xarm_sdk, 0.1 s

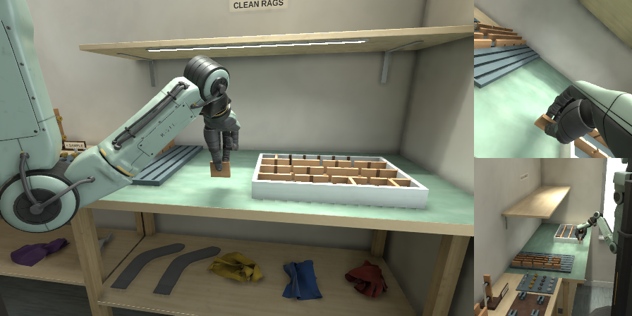R 444 153 94, 5 8 -99, 53 84 10, 4, tips 19 44 149, 31 67 150, 8 67 150, -13 46 71. Base. Camera 255 -464 295, 35 89 -28, 93 -37 -2
arm.set_servo_cartesian([444.0, 153.3, 94.3, 174.2, 0.0, 147.8])
arm.set_gripper_position(28)
arm.move_thumb(19.4, 44.1, 148.6)
arm.move_index(30.6, 66.8, 150.4)
arm.move_middle(7.9, 67.3, 149.7)
arm.move_ring(-12.9, 45.5, 71.4)
base.move(0.0, 0.0, 0.0)

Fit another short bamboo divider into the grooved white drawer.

arm.set_servo_cartesian([468.4, 158.1, 111.1, 174.4, 0.4, 141.7])
arm.set_gripper_position(0)
arm.move_thumb(21.5, 59.7, 143.7)
arm.move_index(28.9, 57.9, 147.2)
arm.move_middle(7.4, 59.6, 146.2)
arm.move_ring(-13.0, 45.4, 71.4)
